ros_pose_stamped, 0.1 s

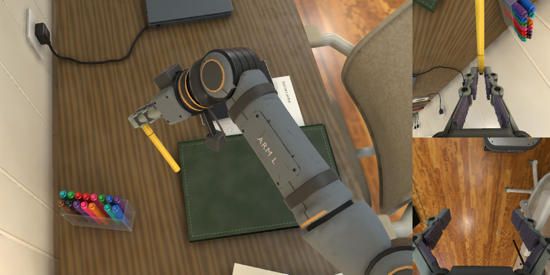R 423 -216 830, 0 0 -100, 0 100 0, 106. L 508 762 964, 25 61 -75, -68 66 31, 12. Camera 144 701 1587, 44 -6 -90, -17 -99 -2
right_pose: {position: {x: 0.4227, y: -0.2157, z: 0.8297}, orientation: {x: 0.000, y: -1.000, z: 0.001, w: 0.001}}
right_gripper: {position: 0.1060}
left_pose: {position: {x: 0.5080, y: 0.7618, z: 0.9637}, orientation: {x: -0.314, y: 0.882, z: 0.262, w: 0.235}}
left_gripper: {position: 0.0116}

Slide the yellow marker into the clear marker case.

right_pose: {position: {x: 0.4232, y: -0.2153, z: 0.8298}, orientation: {x: 0.000, y: -1.000, z: 0.001, w: 0.001}}
left_pose: {position: {x: 0.5016, y: 0.7820, z: 0.9834}, orientation: {x: -0.359, y: 0.826, z: 0.318, w: 0.297}}
left_gripper: {position: 0.0073}
